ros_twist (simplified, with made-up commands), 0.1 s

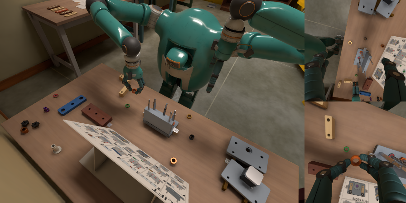R 411 -88 147, -1 0 -100, -35 94 0, 19, tips 0 -19 146, 12 18 147, -12 17 146. L 319 224 333, 1 0 -100, 98 22 0, 126, tips 0 75 145, 12 -74 147, -12 -74 147. Base. Camera 821 271 682, -56 -34 -75, -57 82 6

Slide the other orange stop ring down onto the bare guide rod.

right_twist: {linear: {x: -0.031, y: 0.224, z: 0.056}, angular: {x: 0.00, y: 0.01, z: 0.56}}
right_gripper: {position: 0.005}
right_thumb: {thumb_x: 0.000, thumb_y: 0.000, thumb_z: 0.000}
right_index: {index_x: 0.000, index_y: 0.000, index_z: 0.000}
right_middle: {middle_x: 0.000, middle_y: 0.000, middle_z: 0.000}
left_twist: {linear: {x: 0.000, y: 0.000, z: 0.000}, angular: {x: 0.00, y: 0.00, z: 0.00}}
left_gripper: {position: 0.126}
left_thumb: {thumb_x: 0.000, thumb_y: 0.000, thumb_z: 0.000}
left_index: {index_x: 0.000, index_y: 0.000, index_z: 0.000}
left_middle: {middle_x: 0.000, middle_y: 0.000, middle_z: 0.000}
cmd_vel: {linear: {x: 0.000, y: 0.000}, angular: {z: 0.00}}
